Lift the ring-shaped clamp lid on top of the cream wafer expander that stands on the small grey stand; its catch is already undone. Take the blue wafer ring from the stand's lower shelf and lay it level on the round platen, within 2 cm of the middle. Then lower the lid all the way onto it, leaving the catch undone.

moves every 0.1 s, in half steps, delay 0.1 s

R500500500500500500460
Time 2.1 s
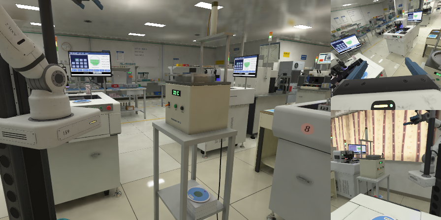C512 R403416512526530592594513468110e363429375

R515508498498508506460
R541524496495520515460
R573542495493534529460
R596556494492546539460
R610564490495554544460
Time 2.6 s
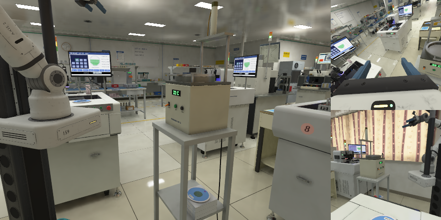C512 R413421512536538585585525453084e359428378

R615568487497556545460
R615566487497556545460
R614566489498556546500
R612566489501556544500
R610568488503556543500
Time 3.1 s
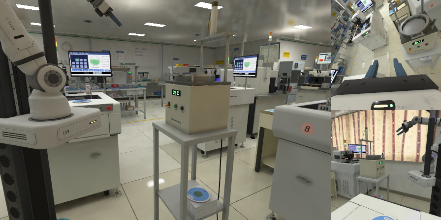C512 R444440509552560560534550421035e354416403

R609566488504554541500
R608566490505554539500
R607568491505554537500
R605568493506554535500
R603570492506552535500
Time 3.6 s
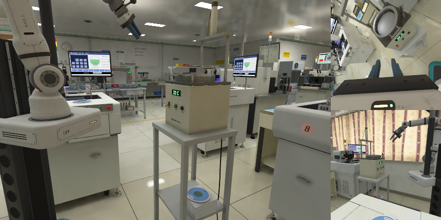C512 R471457507551576539477556420031e369408425

R602570494506552533500
R599574497507550531500
R596576501506548529500
R587582504507544525500
R577590509509538518500
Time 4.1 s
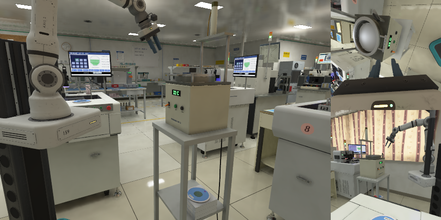C512 R493474507542587524436548440031e389407441

R558588514509530511500
R540574514506522506500
R521548513506512502500
R508522507
hold
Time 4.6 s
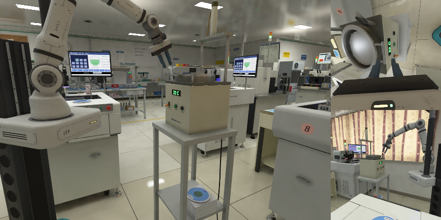C512 R505492510540589522421545458031e406411451

hold
hold
R515516500498500499500
R531536501
R540554506
R537558509500502500500
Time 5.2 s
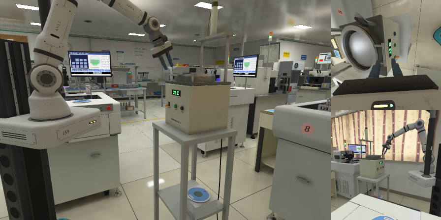C512 R507495510540589521422545458031e409412452

R526552510
R519540508
R511522505
R504508501
hold
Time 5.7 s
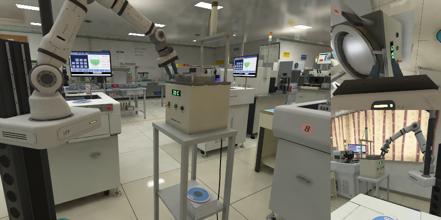C512 R514506512540589521421545458031e418416457

hold
hold
R500500500500500500478
hold
hold
hold
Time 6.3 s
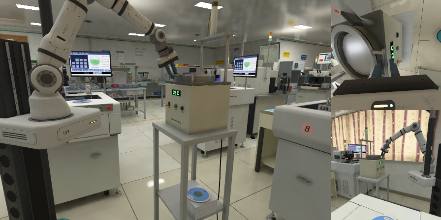C512 R514506512540589521421545458016e418416457

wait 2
R500490500500500500496
R500472500503500497500
R506442502504500493500
R511414505505500489500
R520398510507500485500
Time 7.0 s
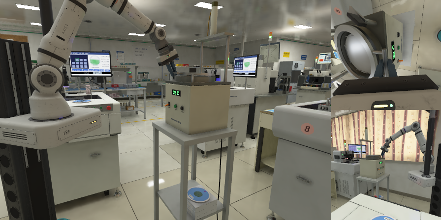C512 R514500513541588522422547459012e415415455

R529390515509500484505
R538390520510500482504
R547394525509500484500
R556400530507500483500
R565404533509500484500
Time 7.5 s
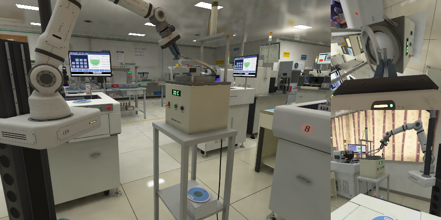C512 R521473516551582527428558462012e413414454

R572412537510500482500
R579418541509500484500
R583428543507500483500
R583438543507500485500
R581448542507500485500
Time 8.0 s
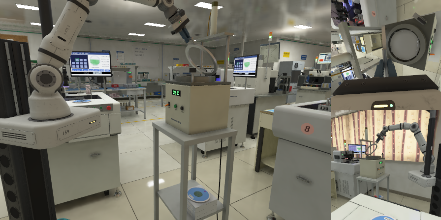C512 R538452525561573532436569466011e425420461

R579456541507500485500
R568468536506500487500
R558478529505500491500
R540488521504500493500
R522496511
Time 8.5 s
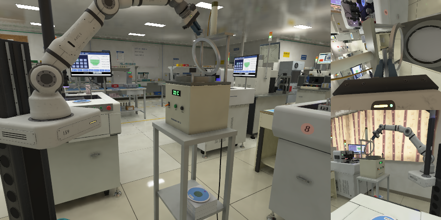C512 R552443533566566535442575469012e437430468

hold
hold
R504502501500500500519
hold
hold
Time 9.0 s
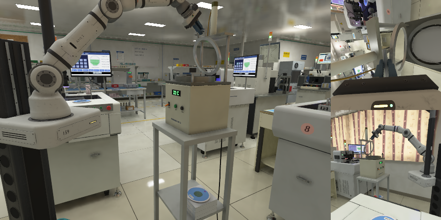C512 R555442534568565536443576470018e439432469

hold
R496498499
R485486493499500502500
R467472484
R441458469498500506500
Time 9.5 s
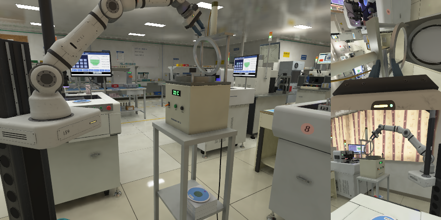C512 R554441533567565535442576470030e437430467

R419458456496500507500
R410484447495500511500
R406518444494500513500
R409542442494500513500
R411552443494500513500
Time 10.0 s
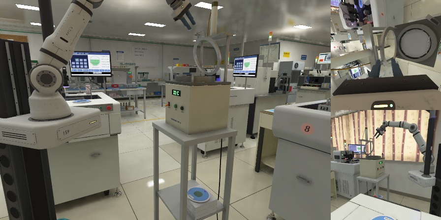C512 R533438521562571533437570467030e416415455

R415560444493500515500
R416564447491500514500
R420566448492500512500
R420568448492500512500
R422572449494500513500
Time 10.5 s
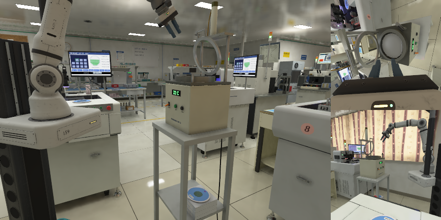C512 R512453508555579529430562463030e398409445

R426576450494500513500
R429580451494500513500
R433582454494500513500
R437588460494500513500
R444594464494500513500
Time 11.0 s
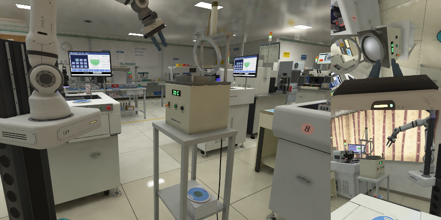C512 R496471496547584525425554461030e387407439

R454600471495502511500
R465606477495502509500
R476610482496500507500
R481608486496500507500
R486588490
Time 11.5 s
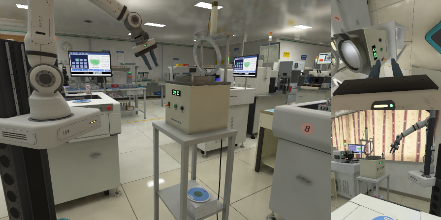C512 R485500489540589521421545459030e389407439

R490562493499502504500
R495530496
R497512497499500502500
R500500500
hold
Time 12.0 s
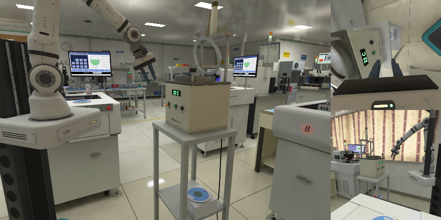C512 R484511488538590520419543459030e392408441

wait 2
R500500500
R500506500e500506500
R500516500e500516500
R500528500e500530500
R500540500e500540500
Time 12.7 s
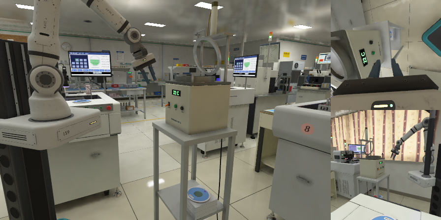C512 R484512488538591520419542459030e392409441

R500550500e504546501
R500556500e505546504
R500552500e504544501
R500546500e502544501
R498544499e500544500
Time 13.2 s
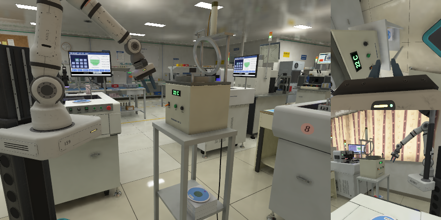C512 R484525488538591520419542459030e393420441

R500542500e498544499
R500542500e498544499
R500542500e500544500
R500542500e498544499
R500546500e500546500
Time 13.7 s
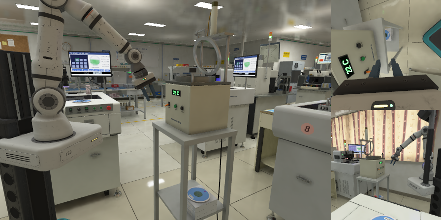C512 R484537488538591520419542459030e393433441

R500544500e498546499
R500544500e500546500
R500542500e498544499
R500544500e500544500
R500544500e500544500
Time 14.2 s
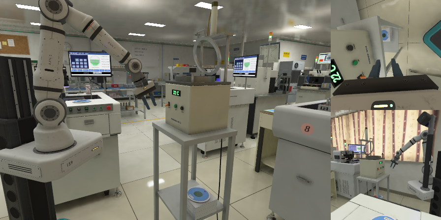C512 R484547488538591520419542459030e393442441

R500540500e498544499
R500532500e493544496
R500520500e493530496
hold
R500500500
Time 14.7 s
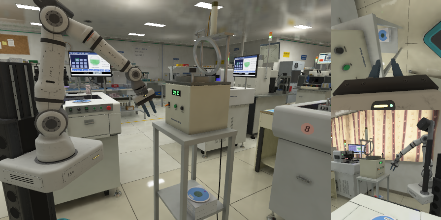C512 R484556488538591520419542459030e392453441

hold
hold
R498522499
R499548497501500498500
R499582497
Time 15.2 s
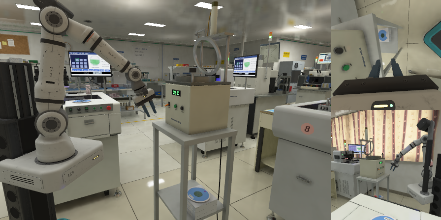C512 R484558488538590520419543459030e394453442

R498602499501500496500
R498614499501500496500
R498614499501500496500
R498614499501500496500
R498612499501500496500
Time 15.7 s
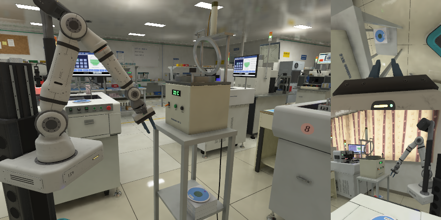C512 R484585487540589520421545459030e413459452

R498612499502500494500
R499612497
R504612501504500493500
R511612505505502491500
R520610510507504485500
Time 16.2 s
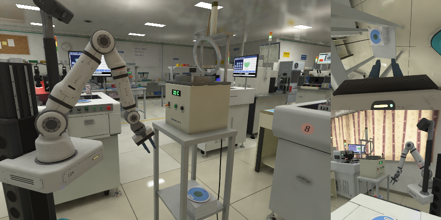C512 R484613488544587522423550460030e439475465

R527608515510506482500
R535604517512506476500
R540602519513508473500
R543600522513508471500
R547598523514508469500
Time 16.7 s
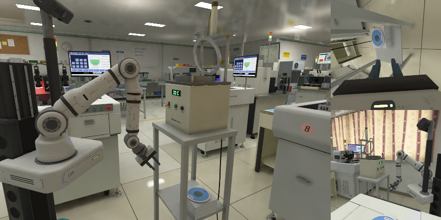C512 R492640491561575526431566470030e460507478

R553594525513510466500
R559590525513510466500
R566586525510512468500
R573582523509512469500
R581574523509512471500
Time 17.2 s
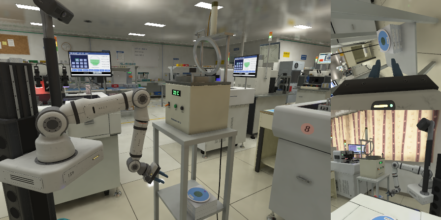C512 R505662497579555527448583481030e467537485

R590564522508512473500
R601550519507514479500
R607540519503514484500
R614530517502512488500
R610524515503512490500
